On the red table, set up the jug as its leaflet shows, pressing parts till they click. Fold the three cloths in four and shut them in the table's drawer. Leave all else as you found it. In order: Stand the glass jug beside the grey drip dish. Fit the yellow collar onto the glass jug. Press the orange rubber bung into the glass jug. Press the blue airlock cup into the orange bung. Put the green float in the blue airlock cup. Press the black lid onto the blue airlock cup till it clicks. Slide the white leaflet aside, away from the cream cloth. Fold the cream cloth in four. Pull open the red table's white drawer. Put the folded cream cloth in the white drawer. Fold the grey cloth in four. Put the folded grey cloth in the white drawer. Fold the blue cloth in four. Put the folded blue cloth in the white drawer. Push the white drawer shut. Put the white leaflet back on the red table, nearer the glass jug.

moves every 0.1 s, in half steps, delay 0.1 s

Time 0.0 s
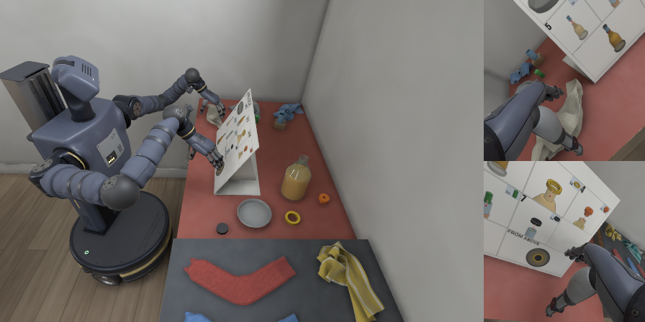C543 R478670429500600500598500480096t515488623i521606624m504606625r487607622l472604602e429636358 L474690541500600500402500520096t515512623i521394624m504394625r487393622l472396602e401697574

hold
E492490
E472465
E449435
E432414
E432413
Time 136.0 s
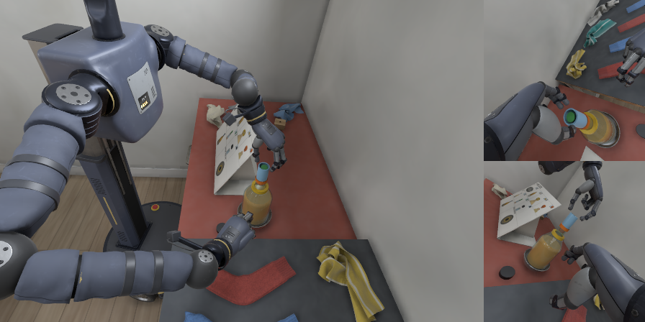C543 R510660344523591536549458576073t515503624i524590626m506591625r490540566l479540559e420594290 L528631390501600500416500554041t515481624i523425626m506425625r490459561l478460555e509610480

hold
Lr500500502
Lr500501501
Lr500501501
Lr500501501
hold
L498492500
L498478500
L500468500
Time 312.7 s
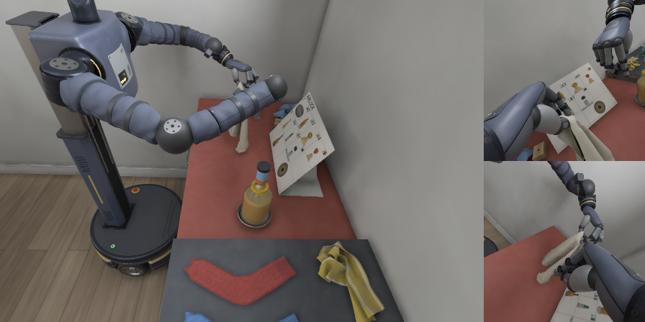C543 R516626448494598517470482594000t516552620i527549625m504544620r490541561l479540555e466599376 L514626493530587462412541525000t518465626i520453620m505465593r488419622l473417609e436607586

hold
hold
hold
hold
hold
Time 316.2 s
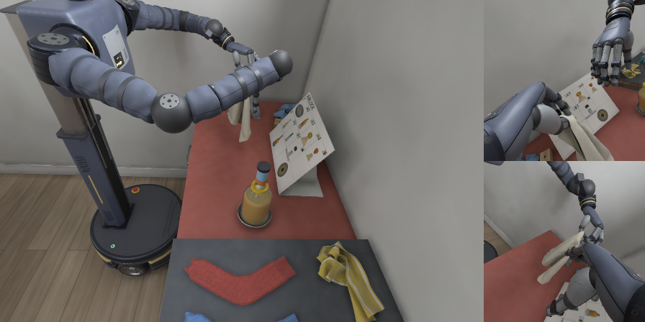C543 R516608448494598517470482594096t515488623i521606624m504607625r488606622l472605602e466581376 L514608493529587462412541525000t518465626i520453620m505465593r488419622l473417609e437589587

R500466500e500466500 L500466500e500466500
R500474500e500470500 L500474500e498470499
R500488500e498482499 L500488500e498480499
hold
hold
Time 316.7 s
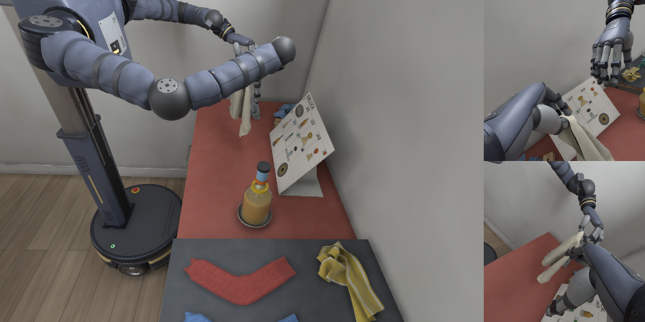C543 R516601448494598517470482594096t515488623i521606624m504607625r488606622l472605602e466573376 L514600493530587462412541525000t518465626i520453620m505465593r488419622l473417609e436581587

hold
hold
hold
hold
hold
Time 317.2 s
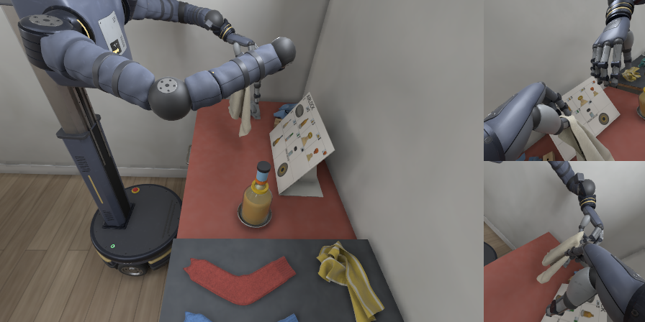C543 R516601448494598517470482594096t515488623i521606624m504607625r488606622l472605602e466573376 L514601493530587462412541525000t518465626i520453620m505465593r488419622l473417609e436581587

hold
hold
hold
hold
hold
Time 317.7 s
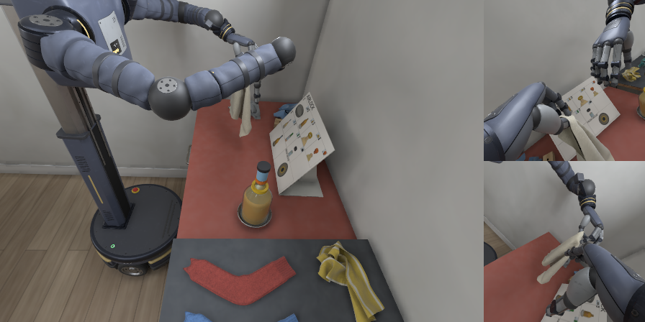C543 R516601448494598517470482594096t515488623i521606624m504607625r488606622l472605602e466573376 L514601493530587462412541525000t518465626i520453620m505465593r488419622l473417609e436581587

hold
hold
hold
hold
hold
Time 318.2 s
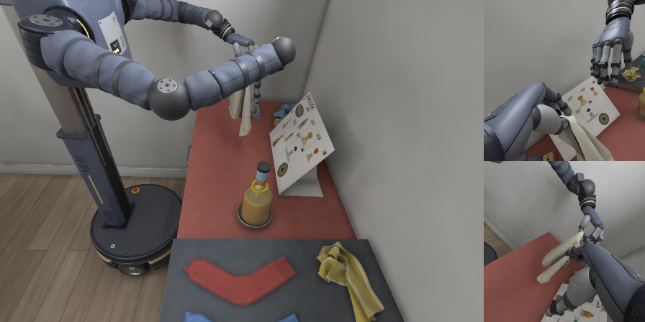C543 R516601448494598517470482594096t515488623i521606624m504607625r488606622l472605602e466573376 L514601493530587462412541525000t518465626i520453620m505465593r488419622l473417609e436581587

hold
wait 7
R496506499503506503500t500506502i500498501m500497500r500498500l500498501 L500500500500496500500
R494512498505512506500t500517502i500489501m500489500r500489500l500492504 L500502500500492500500
R495514496506514506500t500517501i500489501m500487500r500489500l500492504 L500502500500488500500
R495516496508516507500t500512500i500488500m500488500r500489499l500494503 L502502501502486501500
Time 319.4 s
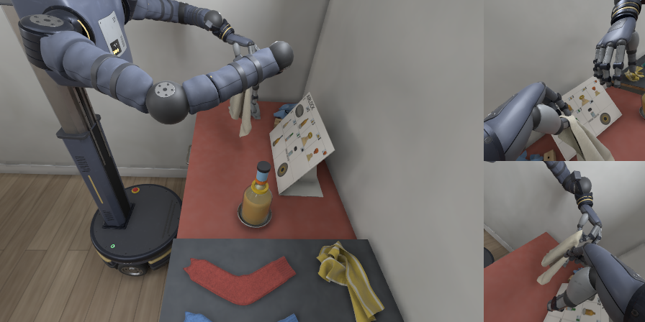C543 R515602448493598519476479595084t515499625i521598626m504599625r488599622l472600605e465575374 L514601494531588463411541521000t518465626i520453620m505465593r488419622l473417609e437582586

R495518496510518507500t500510500i500489500m500488500r500489500l500494503 L502504501502486501500
R495520496510520509500t500513500i500488500m500488500r500488500l500488503 L503504503500486500500
R492520498510520509500t500506500i500488500m500488500r500488500l500482502 L503504503500484500500
R492520498512520510500t500504500i500490500m500490500r500489500l500489501 L502502501500482500500
R493522496512522510500t500502500i500495500m500495500r500495500l500496500 L502502501501482498500
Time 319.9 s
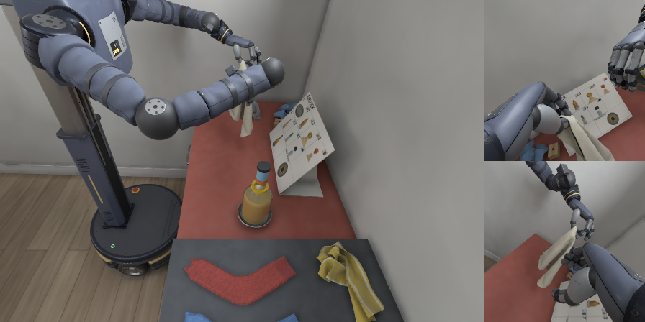C543 R513607448489595530495470595050t515515625i521580625m504580625r488581622l472581609e460581368 L515602494536588468409540509000t518466626i520453620m505465593r488419622l473417609e439585584

R491524495512524510500i500497500m500497500r500496500l500498500 L504504501501482498500
R490526497514524510500t500503500 L504506501500480500500
R490526497514524510500t500505499i500495499m500498499 L501506502500480500500
R490526497513526512500t500502500i500499500m500499500e467520471 L501504502500480500500
R490528497515528513500i500501500 L503506503500478500500
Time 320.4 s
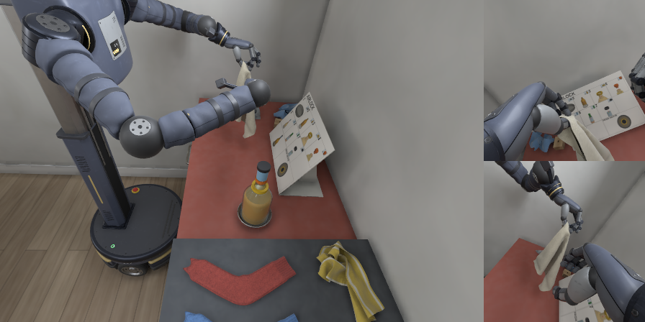C543 R511614448488589543520460589040t515519624i521573625m504575625r488576622l472578609e452589361 L516603495541587475409541492000t518466626i520453620m505465593r488419622l473417609e442589579

R490530499515528513500 L504506501502478501500
R490528499513526512500 L504506501502478501500
R492522500512522510500 L506504502500478500500
R494518498510518507500 L506506502500478500500
R496514501508516507500 L503506503500478500500
